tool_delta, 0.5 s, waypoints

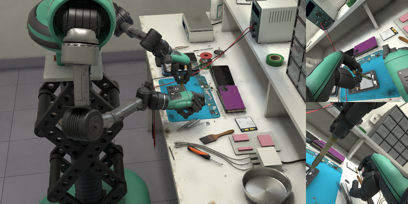R 150 1073 1443, 61 79 8, 78 -62 11, 16, tips 17 25 106, 17 68 107, 6 44 74, -10 41 66, -21 39 60. L 94 997 1538, 4 100 5, -92 6 -38, 4, tips 14 -38 124, 24 -57 125, 6 -58 125, -10 -43 56, -22 -42 51. Base. Camera 1888, -1 58 81, 100 1 0

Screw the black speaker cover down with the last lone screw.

Rt500499501i500500500m500500500r500500500l500500500 L500501502500500500496t501488496i498507498m500506497r500500500l500500500 B500500500
